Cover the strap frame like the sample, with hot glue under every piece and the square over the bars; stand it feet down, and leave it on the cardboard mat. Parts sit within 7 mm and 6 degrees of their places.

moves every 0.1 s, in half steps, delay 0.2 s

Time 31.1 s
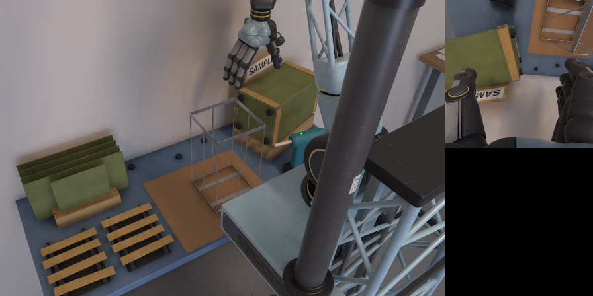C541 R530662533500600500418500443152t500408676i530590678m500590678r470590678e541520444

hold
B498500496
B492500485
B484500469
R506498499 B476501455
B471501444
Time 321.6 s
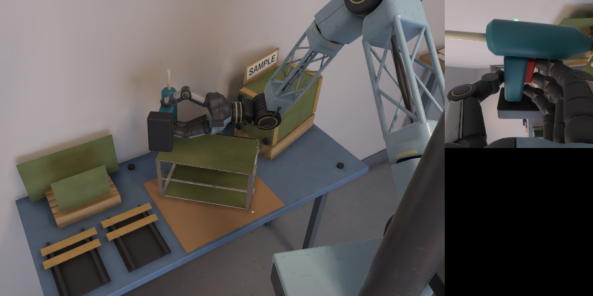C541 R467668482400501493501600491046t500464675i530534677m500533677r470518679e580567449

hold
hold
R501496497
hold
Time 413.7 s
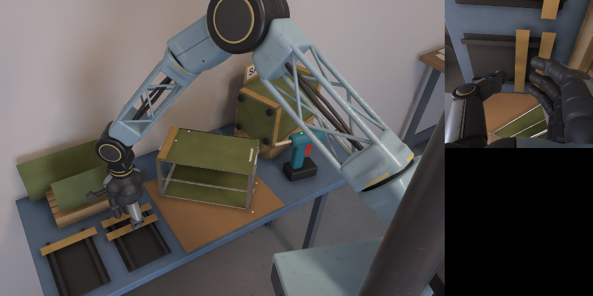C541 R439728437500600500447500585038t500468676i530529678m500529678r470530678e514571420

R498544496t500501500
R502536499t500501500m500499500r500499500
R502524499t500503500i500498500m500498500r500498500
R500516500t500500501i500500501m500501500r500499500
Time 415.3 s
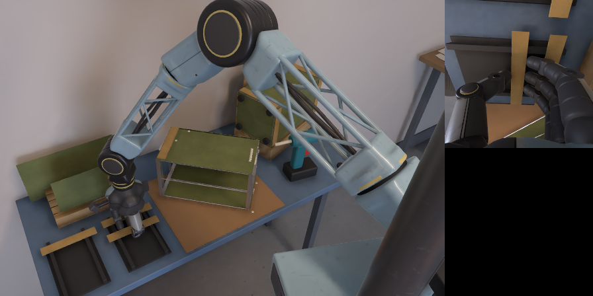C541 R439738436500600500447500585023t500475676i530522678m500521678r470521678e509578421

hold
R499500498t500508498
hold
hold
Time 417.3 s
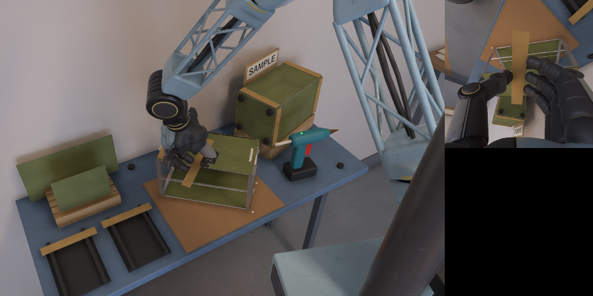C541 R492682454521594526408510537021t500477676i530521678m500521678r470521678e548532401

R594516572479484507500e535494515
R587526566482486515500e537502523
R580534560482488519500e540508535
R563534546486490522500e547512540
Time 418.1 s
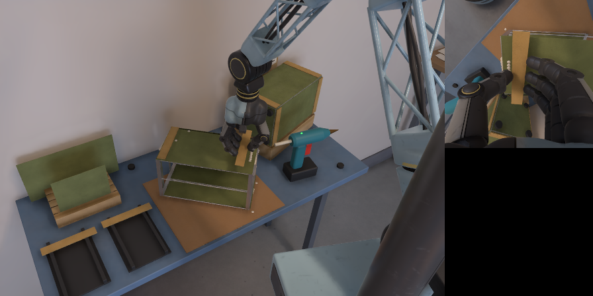C541 R521692477496600504402495518021t500477676i530521678m500521678r470521678e568533414

Re518504511
hold
hold
R518518501
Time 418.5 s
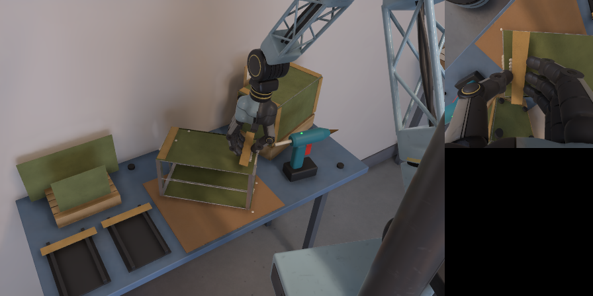C541 R523693478488599502402488518021t500477676i530521678m500521678r470521678e573534417

R529532502
R522530501
R509516500t500506498m500499500
Rt500502499i500499499r500499499
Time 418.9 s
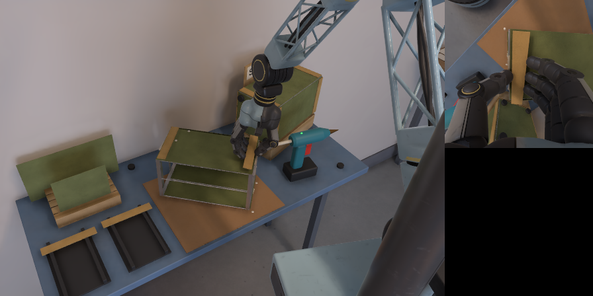C541 R527698479488599502402488518021t500477676i530521678m500521678r470521678e575536420

R500500500t500499500i500501500m500501500r500501500
hold
Rt500499500i500501500m500501500r500501500
Rt500499500i500501500m500501500r500501500
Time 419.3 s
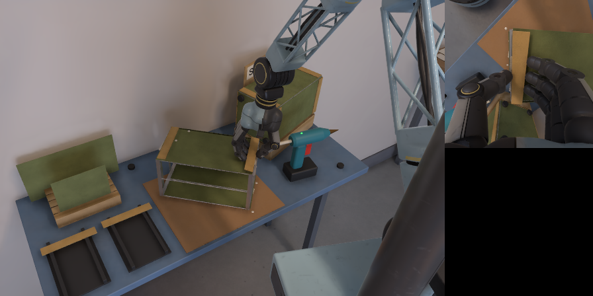C541 R527699479488599502402488518024t500476676i530522678m500522678r470522678e575537421

Rt500497500i500503500m500503500r500503500
Rt500493500i500506500m500506500r500506500
Rt500494500i500505500
Rt500496500m500503500
hold
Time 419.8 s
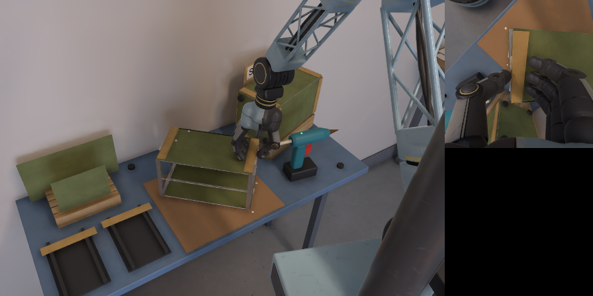C541 R527699479488599502402488518032t500472676i530526678m500526678r470526678e575537421

hold
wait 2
R500478500t500499500i500501500m500501500r500501500
R499456498501498497500t500503500i500498500m500499500r500498500
R489436490501486488500t500506500i500494500m500495500r500495500
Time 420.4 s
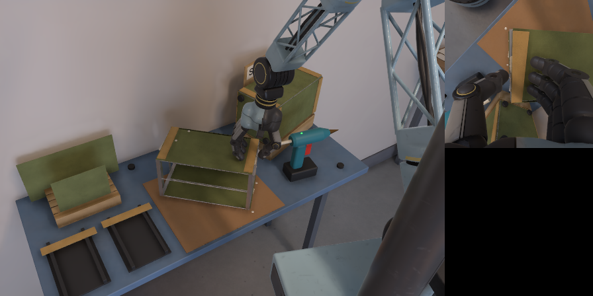C541 R527699478488599502402488518036t500469676i530528678m500528678r470528678e575537421

R475428478502474479500m500495500
R459424463507464471500m500495500r500496500e468466438
R453424449513458466500t500505498i500498499m500498499r500498499e479468439
R454434442520454462500t500501500i500499500m500499500r500499500e482474445
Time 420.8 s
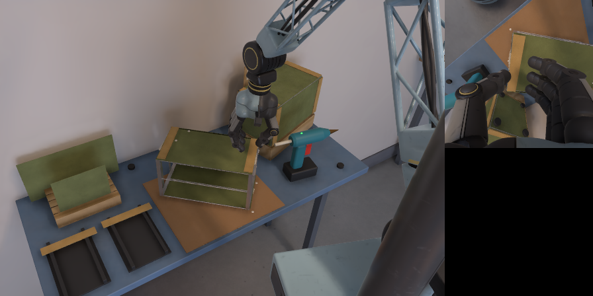C541 R524685475498600503400497505027t500474676i530524678m500524678r470524678e572531411

R453450440524450461500e475480454
R456472445525452462500e462490464
R461492452524456465500e447498471
R464510455525458467500e437506478
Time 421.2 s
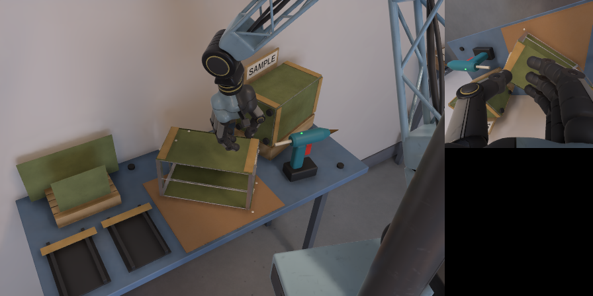C541 R514671462522594524410529469025t500475676i530522678m500523678r470523678e565524398

R464524459525458469500
R465538461525460469500
R462554464525460469500
R459570468527458468500
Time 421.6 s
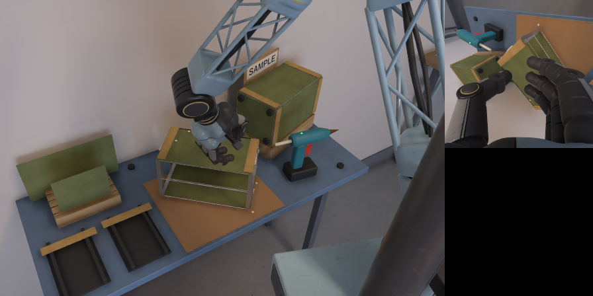C541 R507674455531583546429553454025t500475676i530522678m500523678r470523678e555526395

R457580473525460469500
R458582480525464473500
R460582485522468477500
R464582488519472478500
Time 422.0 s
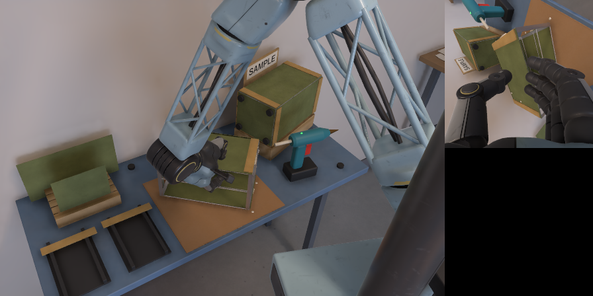C541 R498689449531565570458575449025t500475676i530522678m500523678r470523678e532538397

R463584495520474480500
R462586499519476483500e403610504
R468580506519478485500e418606502
R474570516518478487500
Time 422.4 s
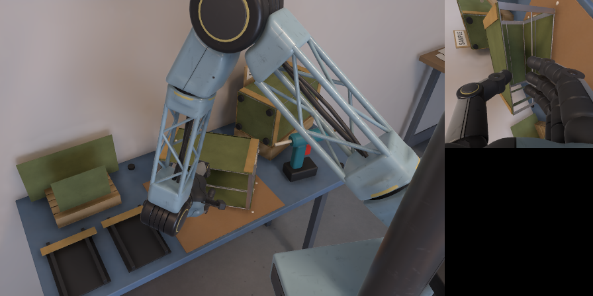C541 R489708448523547585483588456025t500475676i530522678m500523678r470523678e503564398

R483546512514484492500
R495520504
R503504501
hold
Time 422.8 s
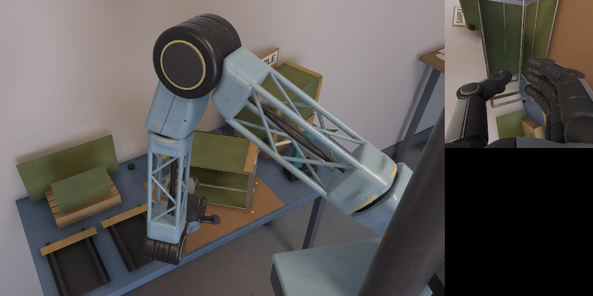C541 R484718450517537591493593464025t500475676i530522678m500523678r470523678e493578397

hold
R503500501
hold
R503500503
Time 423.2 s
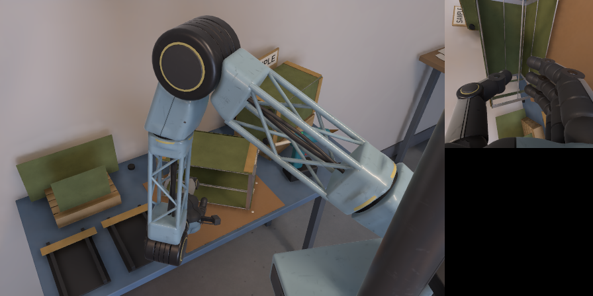C541 R484718450517537591493593464025t500475676i530522678m500523678r470523678e493579397

hold
hold
hold
R504510524499500498500
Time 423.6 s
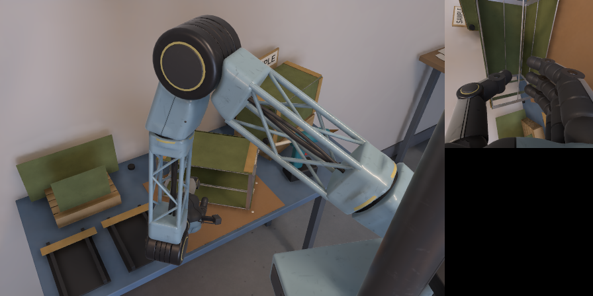C541 R485718450517537591493593464025t500475676i530522678m500523678r470523678e493579398

R508522551t500502500i500498500m500499500r500498500
R512528565t500503499i500499500r500499500
R513524562498500501500t500506498i500497499m500497499r500497499
R511518550t500503500i500497500m500498500r500497500
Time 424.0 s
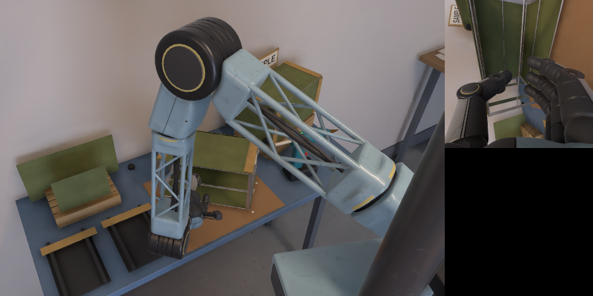C541 R486722459517537591494593464023t500476676i530521678m500522678r470522678e493582402

R507512534t500502500i500499500m500499500r500499500
R503506516t500506498i500496499m500497499r500497499
Rt500500501i500499500m500498500r500499500
Rt500503499i500498500m500499500r500498500
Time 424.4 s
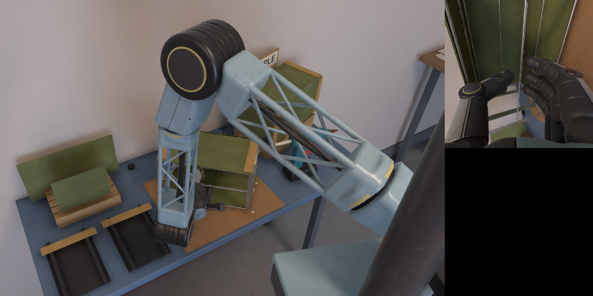C541 R488725467517538591494593463017t500480675i530519678m500520678r470520678e495585406

Rt500506498i500497499m500498499r500497499
Rt500501501i500498501m500499501r500499501
Rt500502502i500496501m500497501r500496501
Rt500501502r500497501
Rt500504501i500494500m500495500r500495500
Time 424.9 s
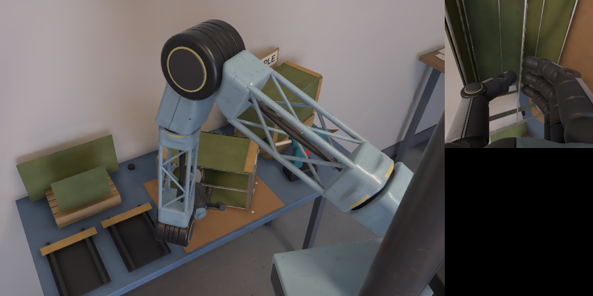C541 R488725467517538591494593463011t500484674i530516677m500518677r470517677e495585406

Rt500506500i500494500m500495500r500494500
Rt500506500i500494500m500495500r500494500
Rm500495500r500494500
R500498500m500495500
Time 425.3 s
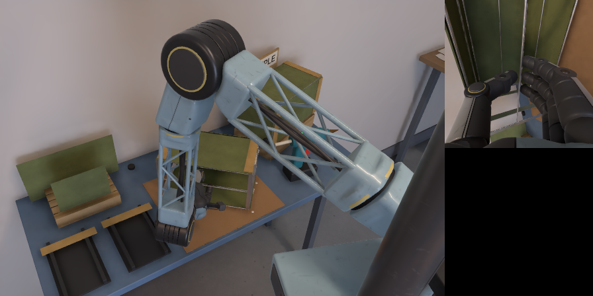C541 R488725467517538591494593463003t500487676i530510679m500513678r470512678e495585406

R500480491494502501500t500503499i500497499m500498499r500498499e517474503
R499462483488502503500t500508497i500496498m500496498r500497498e531446501
R498446477484502503500t500510496i500493498m500495498r500495498e544422495
R496442471478502505500t500504498i500497499m500498499r500498499
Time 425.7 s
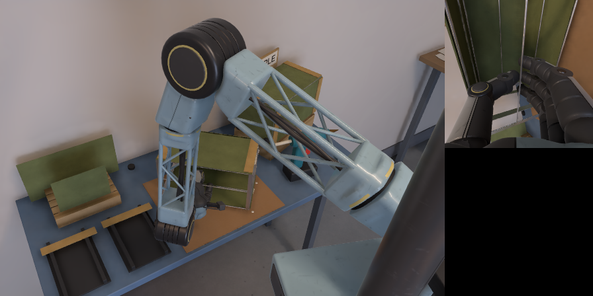C541 R487723466518540590493591460000t500490676i530508679m500511678r470508678e498579407

R494440463476502504500t500502499r500499500
R495442454474502505500t500507497i500496498m500494498r500497499
R493450450472504506500t500513494i500493497m500491497r500494498
R493458455470504507500t500515493i500492496m500490496r500493497
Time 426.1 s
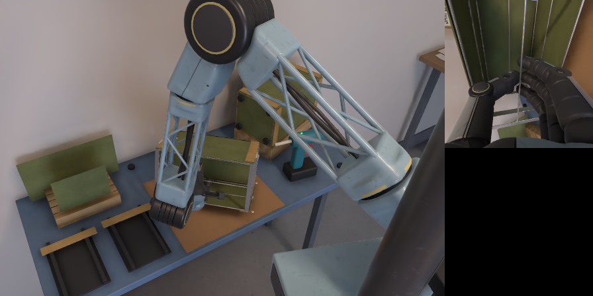C541 R487711459517555582490584446000t500492676i530506678m500512678r470507678e510560404

R496468471468502506500
R500474491466502507500
R506484524462502508500i500496499m500489496
R512492552462502508500
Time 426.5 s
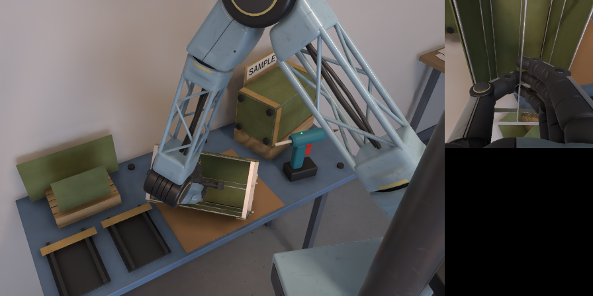C541 R485704451515570570485572432000t500495675i530502676m500513679r470503676e520549402

R518500569462502508500e571486545
R520508572464500508500m500488496e556496541
R515512568471500509500r500498499e542506540
R513514558477500508500e538516546
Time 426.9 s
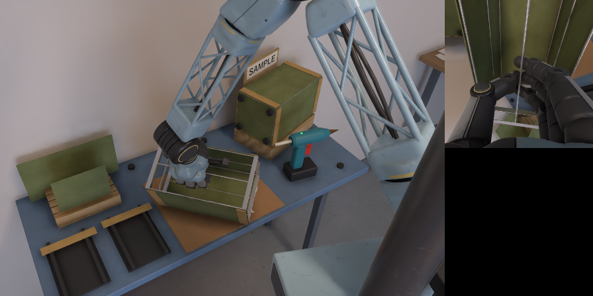C541 R488702459512587548481550415000t500495675i530500676m500513679r470501675e536543409

R512516545485500505500i500498499r500499500
R509516535490500502500
R505512520494500501500
R501508506
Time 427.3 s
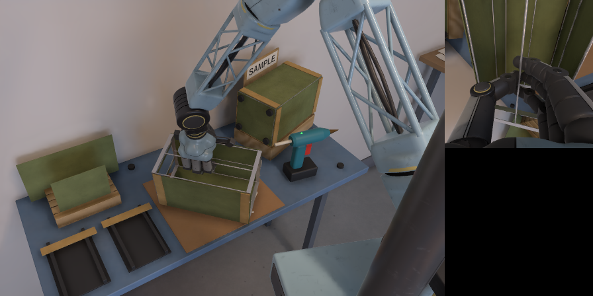C541 R490705471508594532479533408000t500495675i530498675m500513679r470499675e545545418

R499502498t500506496i500504501m500492497r500504501
Rt500494499i500514502m500500498r500513502
Rt500485501i500518503m500506499r500519503
Rt500485501i500518503r500517503
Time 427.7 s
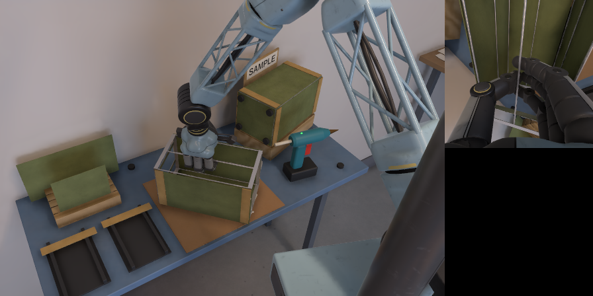C541 R491707474507595529479530407000t500494675i530499675m500513679r470501675e546547422

Rt500487501
Rt500491500
Rt500497500i500503500
R500498500m500501500r500501500
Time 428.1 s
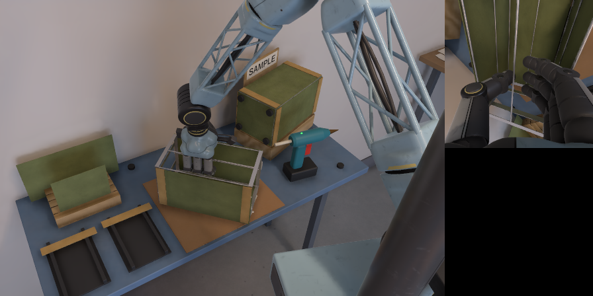C541 R491707474507595530479530407015t500480676i530517678m500518678r470518678e546547422

R499480494t500499500i500504500m500504500r500503500
R499456487t500499500i500502500m500502500r500502500
R495432480t500496500i500505500m500505500r500505500
R496420476500500500500t500493500i500507500m500507500r500507500
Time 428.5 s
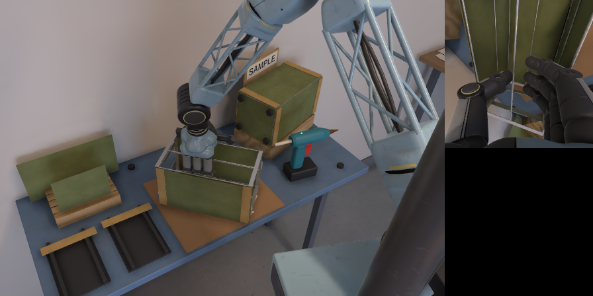C541 R491704473507595530479531407021t500476676i530521678m500521678r470521678e548544420

R496442482t500492500i500509500m500509500r500509500
hold
hold
R500502500
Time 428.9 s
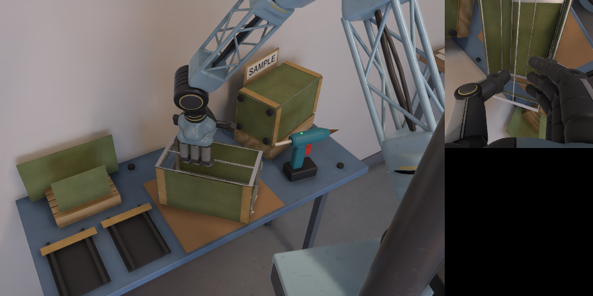C541 R490691469507595530479531407033t500471676i530527678m500527678r470527679e553538414

R503496497t500499500
R518474492499512492500t500496500i500503500m500504500r500504500
R535448486495526485500t500492500i500507500m500507500r500507500
R556424474488534483500t500490500i500510500m500510500r500510500
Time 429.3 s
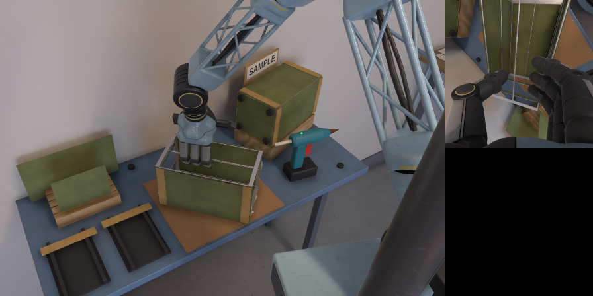C541 R490691469507595530479531407040t500468676i530531678m500531678r470531679e553538414

R573414467480538485500t500488500i500511500m500511500r500511500
R584408468473540488500i500508500
R586408468467544491500m500505500
R589408469460548494500
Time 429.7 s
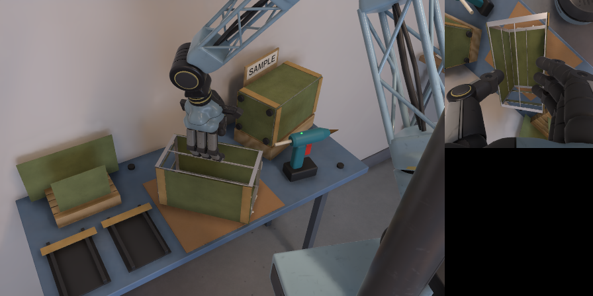C541 R504674463524596516458525413061t500457676i530541679m500541678r470542679e563530406

R588412471454552496500
R586422477451554498500
R579432482449556499500
R571444488449556503500
